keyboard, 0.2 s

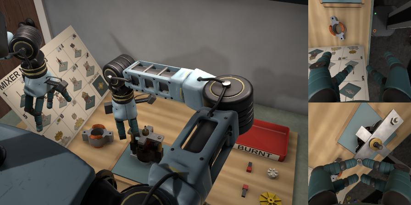R -91 637 632, 0 100 0, 26 0 -96, 9, tips 18 -12 109, 19 13 109, -19 9 108, -19 -10 108. L -314 569 654, 1 100 -1, -39 0 -92, 112, tips 19 64 132, 19 -71 129, -19 -24 131, -19 24 131. Base. Camera 780, -1 64 77, 100 1 0

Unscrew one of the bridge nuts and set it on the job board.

R> d1 w8 e26 middle 0 1 0 ring 0 -1 1
